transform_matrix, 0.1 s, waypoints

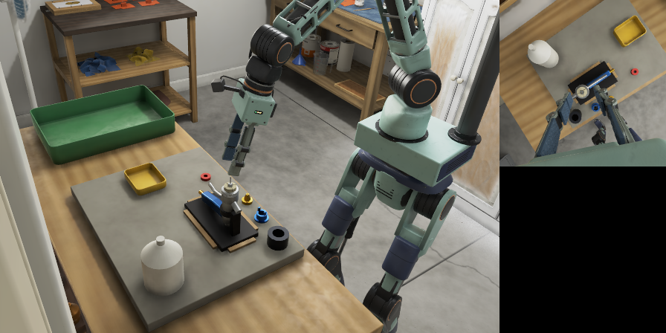R 569 -115 1091, 24 -13 -96, -44 -90 1, 51. Base. Camera 1143 560 1698, -56 -60 -58, -75 66 4
matrix: 0.866 -0.441 0.236 0.569 -0.421 -0.897 -0.130 -0.115 0.269 0.013 -0.963 1.091; gripper: 0.051
base: 0.000 0.000 0.000

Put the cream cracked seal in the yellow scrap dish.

matrix: 0.864 -0.440 0.245 0.575 -0.420 -0.898 -0.129 -0.112 0.277 0.008 -0.961 1.081
